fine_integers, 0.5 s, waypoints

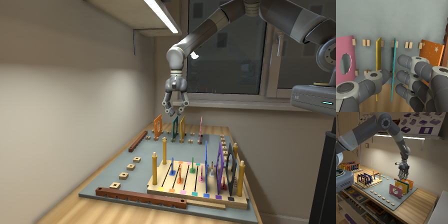R 581 -315 164, 0 0 -100, 97 -24 0, 12, tips 0 -16 176, 30 18 178, 0 19 178, -30 18 178. Base. Camera 652 612 361, -3 -98 -21, -100 3 1
58096,-31525,16447,-24697,-19397,-50,1180,0,-1650,17591,3034,1842,17839,0,1860,17802,-3034,1839,17839,0,0,0

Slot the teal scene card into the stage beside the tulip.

58264,-32563,15997,-24744,-19440,-22,1175,0,-1659,17584,3034,1786,17778,0,1821,17710,-3034,1782,17778,2,-1,-3
